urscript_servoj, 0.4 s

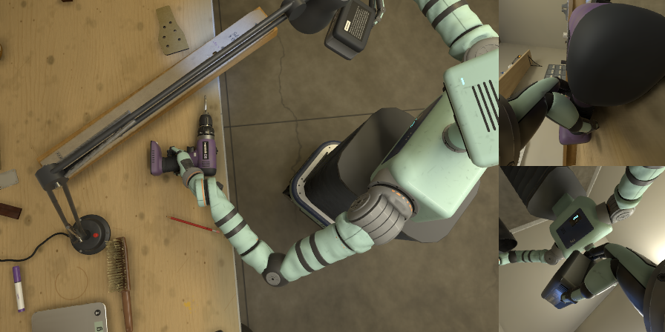R joints 78 42 -25 85 -66 124 -17, 376 -62 1309, -27 96 -3, -92 -26 -29, 72, tips 13 0 105, 19 86 105, 5 83 106. L joints 16 56 -6 95 57 -45 -18, 565 444 922, 50 37 -78, -77 61 -20, 44, tips 13 -10 105, 17 -67 106, 4 -68 105. Torso joints 273. Camera 271 436 1999, 10 -13 -99, -77 -64 1
servoj([1.3532, 0.7325, -0.4311, 1.4808, -1.1473, 2.1659, -0.2963]) # right
rq_move(28) # right
set_thumb([0.013, 0.000, 0.105]) # right
set_index([0.019, 0.086, 0.105]) # right
set_middle([0.005, 0.083, 0.106]) # right
servoj([0.2764, 0.9792, -0.1072, 1.6653, 0.9983, -0.7813, -0.3158]) # left
rq_move(115) # left
set_thumb([0.013, -0.010, 0.105]) # left
set_index([0.017, -0.067, 0.106]) # left
set_middle([0.004, -0.068, 0.105]) # left
set_torso([0.273])

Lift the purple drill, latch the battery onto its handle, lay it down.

servoj([1.3517, 0.7314, -0.4284, 1.4818, -1.1437, 2.1623, -0.2947]) # right
rq_move(76) # right
set_thumb([0.012, 0.048, 0.097]) # right
set_index([0.017, 0.047, 0.106]) # right
set_middle([0.003, 0.065, 0.105]) # right
servoj([0.2758, 0.9776, -0.1067, 1.6678, 0.9950, -0.7833, -0.3126]) # left
rq_move(164) # left
set_thumb([0.013, -0.022, 0.104]) # left
set_index([0.018, -0.055, 0.105]) # left
set_middle([0.004, -0.060, 0.105]) # left
